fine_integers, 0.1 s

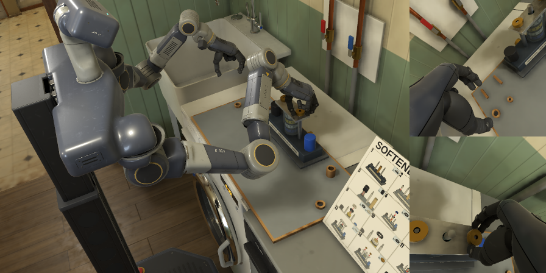R 615 -45 1026, 0 0 -100, 92 -39 0, 29, tips 14 26 125, 24 70 125, 6 69 126, -10 40 63, -21 39 57. L 505 253 1065, 0 0 -100, -97 26 0, 60, tips 15 -9 124, 24 -84 125, 7 -85 126, -10 -40 66, -21 -40 59. Base. Camera 44 -940 1839, 20 74 -64, 92 -37 -15
61503,-4474,102554,-26152,-17380,52,2857,1377,2591,12464,2362,7042,12506,625,6854,12565,-995,3967,6295,-2118,3863,5673,50490,25303,106521,-19113,24906,-26,6026,1506,-889,12445,2405,-8373,12520,664,-8456,12553,-962,-4049,6557,-2113,-3954,5900,0,0,0

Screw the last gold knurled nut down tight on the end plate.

61422,-4564,102590,-21374,-23007,70,2825,1377,2491,12364,2362,6848,12499,625,6907,12566,-1011,4006,6276,-2081,3861,5672,50464,25236,106527,-19108,24901,-14,6035,1515,-856,12446,2400,-8357,12521,661,-8404,12555,-964,-4058,6515,-2171,-3960,5902,-2,-7,-1
